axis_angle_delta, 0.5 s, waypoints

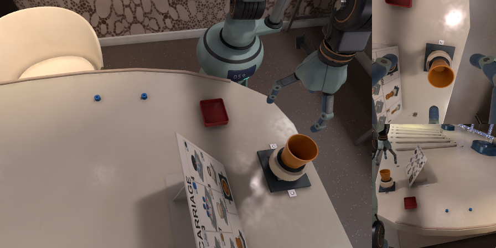R 526 -127 272, -1 0 -100, 50 87 0, 119, tips 0 -68 146, 58 34 147, -58 34 147. Base. Camera 778 -492 723, -51 16 -84, 29 96 1

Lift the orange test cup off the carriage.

position: 6.7 2.2 -4.7; rotation: -0.02 -0.07 -1.00 9.5; gripper: 12.0; thumb: 0.0 0.1 0.1; index: 0.0 0.0 0.0; middle: 0.0 0.0 0.0
base: 0.0 0.0 0.0
